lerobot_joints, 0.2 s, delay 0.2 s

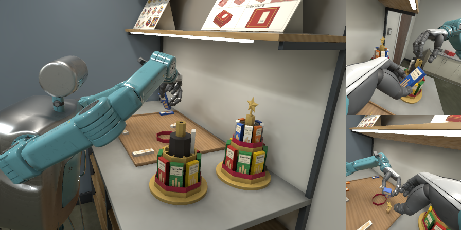R joints 137 20 -86 76 129 -53 22, 527 74 341, -22 51 -83, 68 69 24, 33, tips 15 22 125, 21 71 126, 4 70 126. L joints 117 57 -73 88 138 -68 25, 526 169 278, -41 -71 -57, -86 50 0, 23, tips 16 -28 124, 21 -65 126, 4 -66 125. Torso joints 159. Base. Camera 511 -876 568, 4 95 -32, 100 -3 3
{"right_j1.pos": 137.4, "right_j2.pos": 20.4, "right_j3.pos": -85.7, "right_j4.pos": 76.4, "right_j5.pos": 129.1, "right_j6.pos": -53.3, "right_j7.pos": 22.0, "right_grip.pos": 35, "right_thumb_x.pos": 14.5, "right_thumb_y.pos": 22.5, "right_thumb_z.pos": 124.8, "right_index_x.pos": 21.4, "right_index_y.pos": 71.4, "right_index_z.pos": 126.0, "right_middle_x.pos": 4.4, "right_middle_y.pos": 70.5, "right_middle_z.pos": 125.6, "left_j1.pos": 117.5, "left_j2.pos": 57.4, "left_j3.pos": -73.3, "left_j4.pos": 88.4, "left_j5.pos": 138.1, "left_j6.pos": -68.5, "left_j7.pos": 24.8, "left_grip.pos": 24, "left_thumb_x.pos": 15.9, "left_thumb_y.pos": -28.0, "left_thumb_z.pos": 124.1, "left_index_x.pos": 21.0, "left_index_y.pos": -65.3, "left_index_z.pos": 125.5, "left_middle_x.pos": 3.8, "left_middle_y.pos": -66.0, "left_middle_z.pos": 125.0, "t1.pos": 159.1, "forward.pos": 0.0, "left.pos": 0.0, "turn_left.pos": 0.0}

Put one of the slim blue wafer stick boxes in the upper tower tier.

{"right_j1.pos": 133.4, "right_j2.pos": 15.1, "right_j3.pos": -79.7, "right_j4.pos": 73.1, "right_j5.pos": 133.1, "right_j6.pos": -53.3, "right_j7.pos": 8.5, "right_grip.pos": 35, "right_thumb_x.pos": 14.8, "right_thumb_y.pos": 23.2, "right_thumb_z.pos": 124.9, "right_index_x.pos": 21.3, "right_index_y.pos": 71.6, "right_index_z.pos": 126.0, "right_middle_x.pos": 4.5, "right_middle_y.pos": 70.4, "right_middle_z.pos": 125.5, "left_j1.pos": 117.2, "left_j2.pos": 57.4, "left_j3.pos": -73.4, "left_j4.pos": 88.3, "left_j5.pos": 138.0, "left_j6.pos": -68.3, "left_j7.pos": 24.6, "left_grip.pos": 8, "left_thumb_x.pos": 17.2, "left_thumb_y.pos": -38.7, "left_thumb_z.pos": 121.3, "left_index_x.pos": 21.1, "left_index_y.pos": -58.2, "left_index_z.pos": 123.6, "left_middle_x.pos": 3.9, "left_middle_y.pos": -62.6, "left_middle_z.pos": 124.0, "t1.pos": 160.2, "forward.pos": 0.0, "left.pos": 0.1, "turn_left.pos": 0.0}
